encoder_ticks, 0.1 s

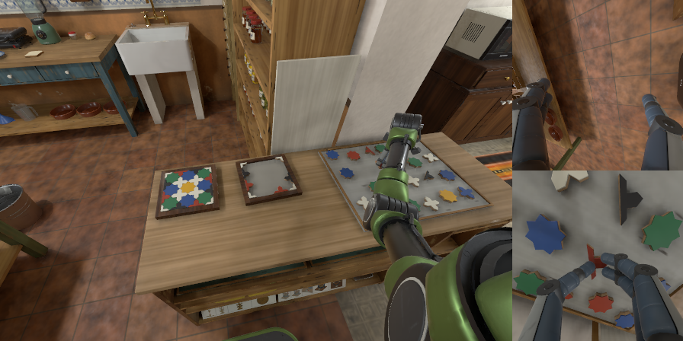R joints 38 48 60 -11 -71 -163, 625 -672 858, -1 2 -100, -57 82 2, 8, tips 0 -12 144, 12 13 146, -12 13 146. L joints 73 -20 119 0 -112 -1, 166 491 651, 13 42 -90, -27 -85 -44, 126, tips 0 75 145, 12 -74 147, -12 -74 146. Torso joints 494. Base. Head -12 47. Camera 111 -18 1499, 66 -14 -73, -21 -98 0
2482,2595,2731,1921,1244,197,8,0,-12,144,12,13,146,-12,13,146,2876,1815,3397,2048,776,2042,126,0,75,145,12,-74,147,-12,-74,146,494,0,0,2048,1911,2584

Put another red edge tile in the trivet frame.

2444,2575,2792,1876,1186,262,0,0,-4,141,12,6,143,-12,7,144,2876,1815,3396,2048,776,2042,126,0,75,145,12,-74,146,-12,-74,146,494,0,0,2048,1912,2584
